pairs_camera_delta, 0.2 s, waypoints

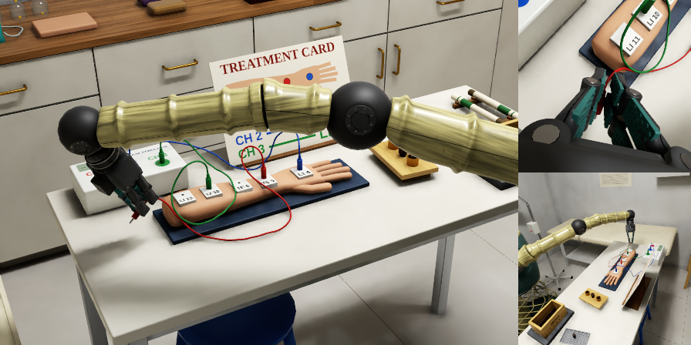R -233 56 1476, 33 56 76, 77 30 -56, 11. Camera 885, -3 -86 -51

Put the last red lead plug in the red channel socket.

position x=-3 y=-29 z=+13 rotation rx=+8.8 ry=-7.1 rz=-11.2 grip=-10
